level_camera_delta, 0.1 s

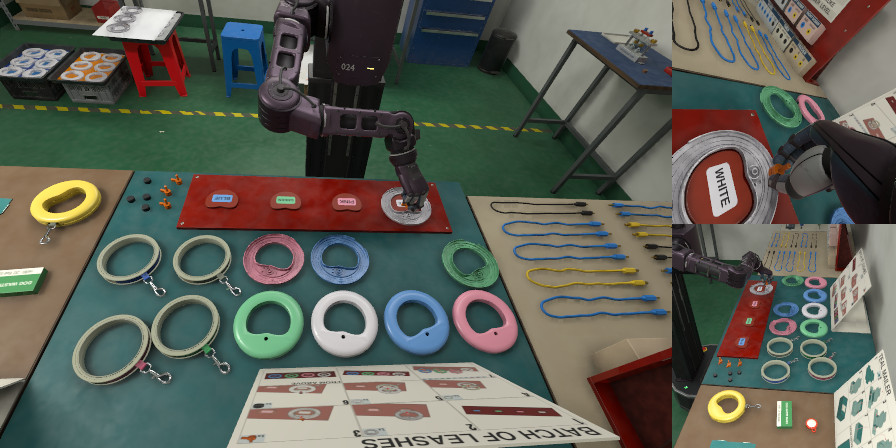R 246 579 561, 0 100 0, 61 0 -79, 10, tips 13 29 105, 20 51 105, 5 51 105, -8 35 50, -18 34 45. Base. Camera 648, 8 77 63, 100 -10 0

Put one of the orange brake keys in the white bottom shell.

R514515502500500500490t501506499i499497499m500497499r500500500l500500500 B500500500
